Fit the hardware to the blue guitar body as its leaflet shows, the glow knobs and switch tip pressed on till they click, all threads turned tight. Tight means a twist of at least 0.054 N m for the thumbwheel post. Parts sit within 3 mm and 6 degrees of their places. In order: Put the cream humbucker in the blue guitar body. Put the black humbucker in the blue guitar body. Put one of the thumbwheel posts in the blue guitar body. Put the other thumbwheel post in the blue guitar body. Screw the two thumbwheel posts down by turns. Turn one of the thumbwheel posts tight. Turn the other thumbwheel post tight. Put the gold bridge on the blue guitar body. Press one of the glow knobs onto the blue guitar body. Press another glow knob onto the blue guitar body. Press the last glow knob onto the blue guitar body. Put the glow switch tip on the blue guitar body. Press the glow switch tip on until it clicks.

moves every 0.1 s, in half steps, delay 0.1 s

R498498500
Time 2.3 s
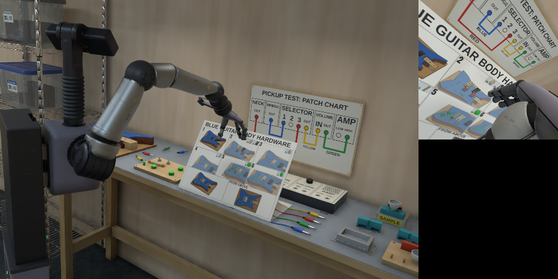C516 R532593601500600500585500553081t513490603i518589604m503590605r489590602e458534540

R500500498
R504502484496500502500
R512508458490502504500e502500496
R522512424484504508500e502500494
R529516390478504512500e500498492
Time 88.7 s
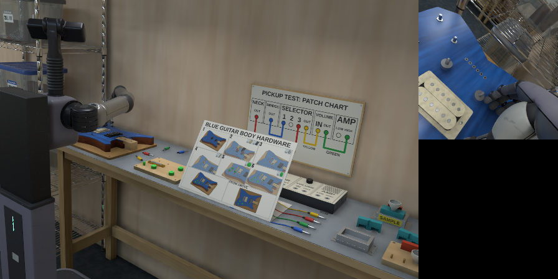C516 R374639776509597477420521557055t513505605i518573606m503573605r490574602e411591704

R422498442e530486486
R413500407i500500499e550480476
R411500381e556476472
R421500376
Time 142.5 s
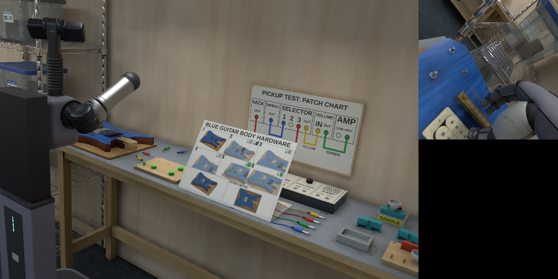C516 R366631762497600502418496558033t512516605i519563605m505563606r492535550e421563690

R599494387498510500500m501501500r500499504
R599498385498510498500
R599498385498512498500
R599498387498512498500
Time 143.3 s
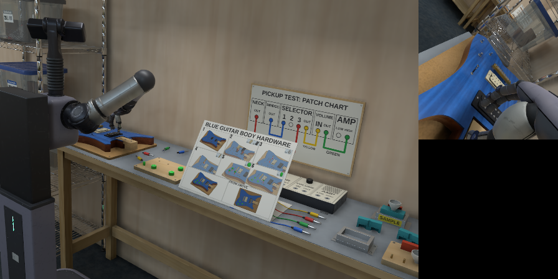C516 R398630727498600503426497567037t512514605i519564605m506564606r492534555e442555652

R599504387496512500500e531556340
R599506387498512500500e521576338
R593510393498510498500e517610344
R587510398498510498500e511656352
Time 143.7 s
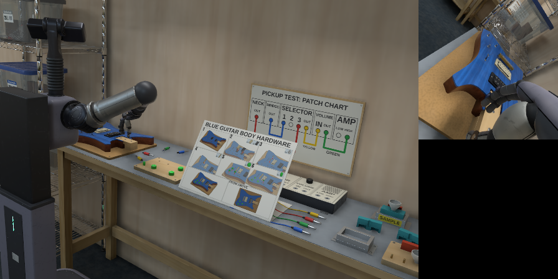C516 R414630709498600502431497572037t512514605i519564605m506564606r492534555e447563627

R581512406e505712374
R576514414496508498500e487740404
R576514416496508498500e466724434
R585516410496512498500e446676446
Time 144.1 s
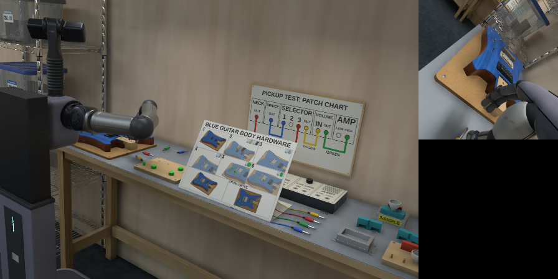C516 R427632694498600503433497574037t512514605i519564605m506564606r492534555e449591606

R593516399496514498500e434622444
R599516391494514498500
R597516389494514498500
R589518399494512498500
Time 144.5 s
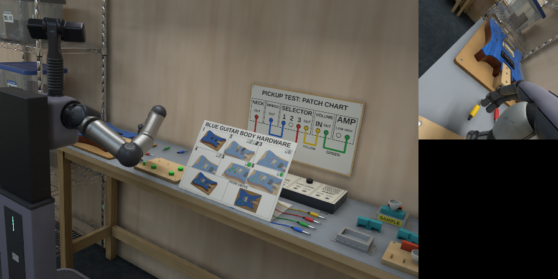C516 R441634679499600502438498579037t512514605i519564605m506564606r492534555e440616597

R577522412496510498500
R558530434
R540538454
R522532474
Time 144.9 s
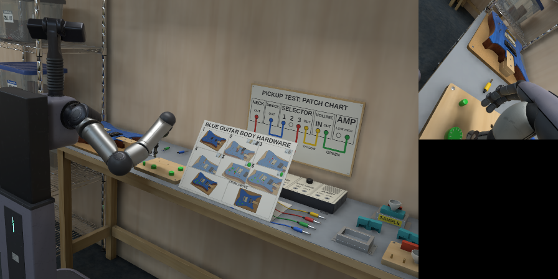C516 R452638666500600501442499582037t512514605i519564605m506564606r492534555e432623592

R510520488498502500500
hold
hold
hold
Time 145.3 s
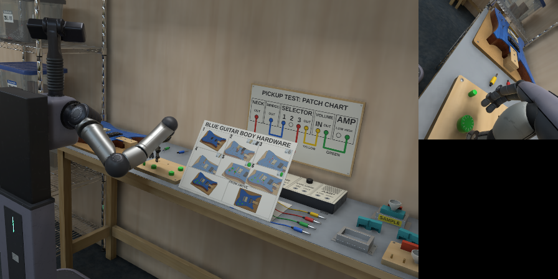C516 R454641664499600500443499582037t512514605i519564605m506564606r492534555e430625591

hold
hold
hold
R500498504
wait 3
R498500502
hold
hold
R498520504498500498500
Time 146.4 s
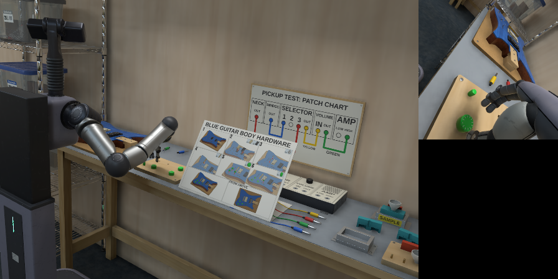C516 R454641664500600500443499582037t512514605i519564605m506564606r492534555e430624591

R498538504e490514500
R498550504
R498546502
R498532502
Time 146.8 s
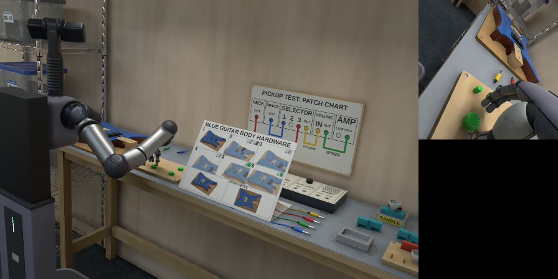C516 R454647664500600500443500582037t512514605i519564605m506564606r492534555e429626591

hold
hold
hold
hold
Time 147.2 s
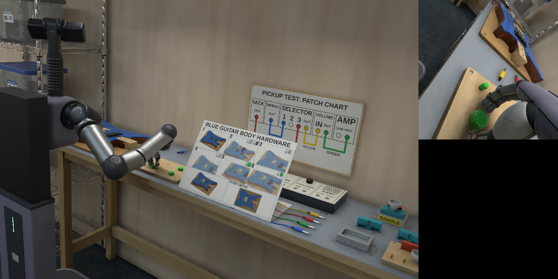C516 R454650664500600500443501582037t512514605i519564605m506564606r492534555e428627591

hold
Re502484492
Re504470486
Re506454480
Re508450480
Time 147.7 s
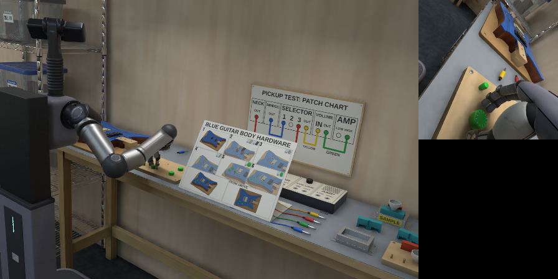C516 R454650664500600500443501582037t512514605i519564605m506564606r492534555e428625590

Rt500506500i501496501m500494500e508450482
R500502502
R500502502502500500500i500495500m500494499
R500502502t500505500i500493500m500494500
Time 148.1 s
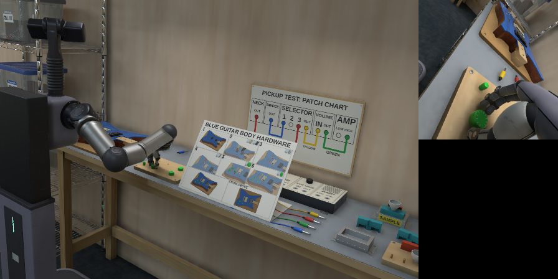C516 R454650664500600500443501582029t512519605i520561606m506559606r492534555e429618587

Rt500504500i500493500m500494500
Rt500505500i500494500m500495500
Rt501500500i500493500
Rt501505499i500497499m500497499
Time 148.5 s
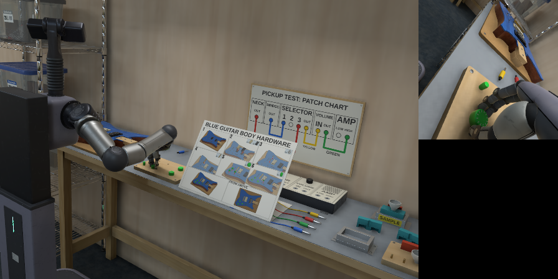C516 R454650664500600500443500582020t512522605i520554606m506554606r492534555e429617587

Rt501512497i499495498m499495498r500500498
Rt502519494i498493497m499493497
Ri498492497m499492496r500500497
Rt501518494i499491497m500491496
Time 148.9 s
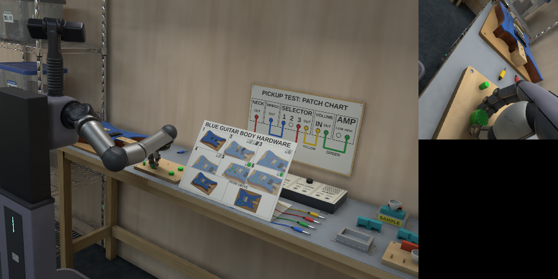C516 R454650664500600500443500582017t513523604i520553606m505553605r492534553e429617587

R498498502t501517495i499490497r500500498
R498492502r500500498
R498482502r500500498
R494464504
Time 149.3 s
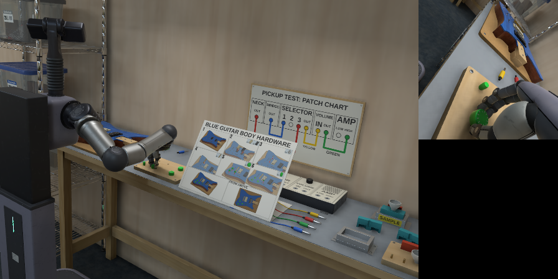C516 R454650664500600500443500582017t513523604i520552605m505553605r492534551e429617587

R484448510498500500500r500501498
R456440530
R428444552
R404452571r500501498
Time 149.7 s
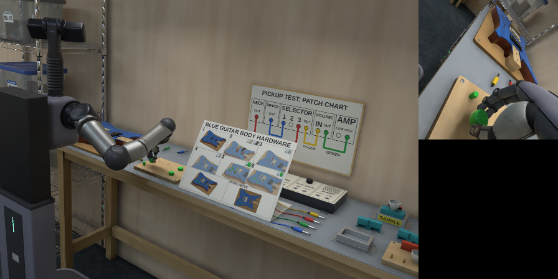C516 R451642667500600500443500582017t512523604i520552605m505553605r492535549e430616587

R396462585
R399468599
R407470609
R413472618
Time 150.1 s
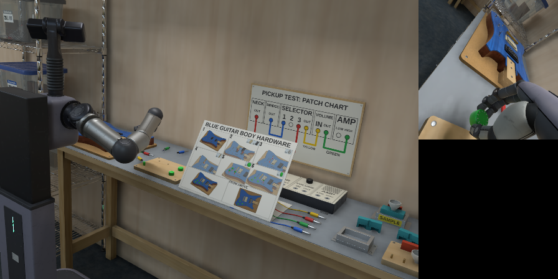C516 R436636680501600499443501582017t512523604i520552605m505553605r492535547e437610591

R415474620
R409478617
R401482611e549378624
R393486605e533380632
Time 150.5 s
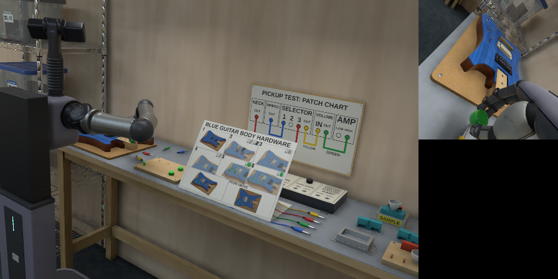C516 R423632698501600499443501582017t512523604i520552605m505553605r492535547e449594606

R387490597e515384638
R378494585
R370498575
R364500565
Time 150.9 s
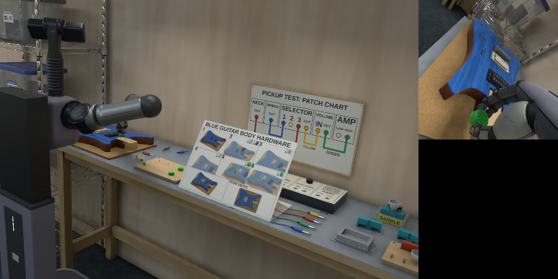C516 R405631713501600499443502582017t512523604i520552605m505553605r492535547e453575627

R362500559e451416642
R358500553502498502500e437422638
R356500547e423432634
R356502543e411438627
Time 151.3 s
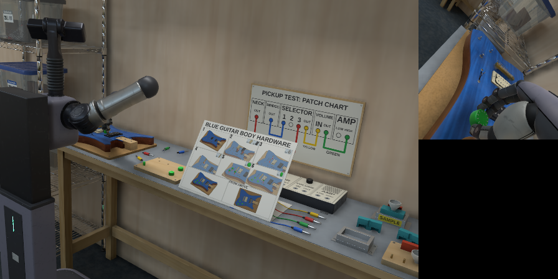C516 R384631722501600499443501582017t512523604i520552605m505553605r492535547e446561650

R356502545e401452623
R362502555e397468619
R366500567e397486613
R372500577e397502605
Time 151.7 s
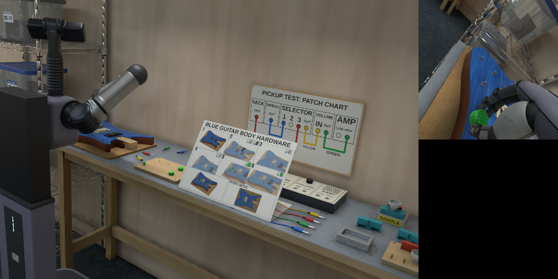C516 R363631729501600499443501582017t512523604i520552605m505553605r492535547e431552670

R376500583e397514597
R380500583e399522587
R386500579e404528577
R398502571e418538568
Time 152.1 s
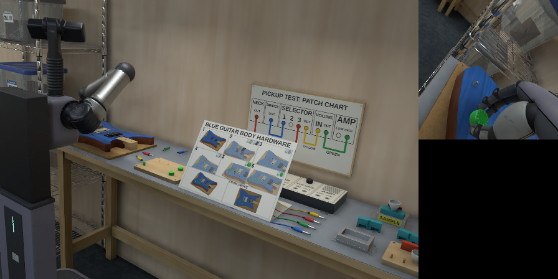C516 R343631742500600499443501582017t512523604i520552605m505553605r492535547e415553686

R414508562e432542558
R436520546e446540546
R456528532e460532532
R476524518e474520520
